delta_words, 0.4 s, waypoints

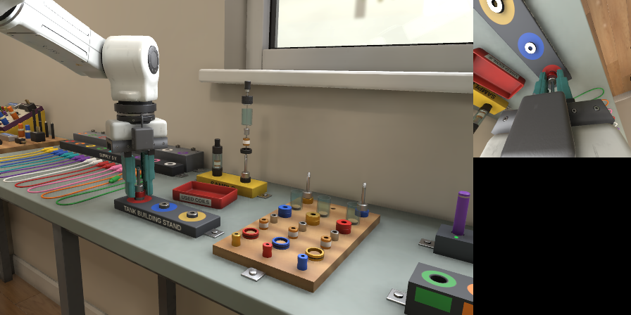R -172 207 634, 0 100 0, -86 0 -50, 21. Base. Camera 246, 0 23 97, 100 -2 0

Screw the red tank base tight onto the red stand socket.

R up 1 cw 7 close 11 B500500500
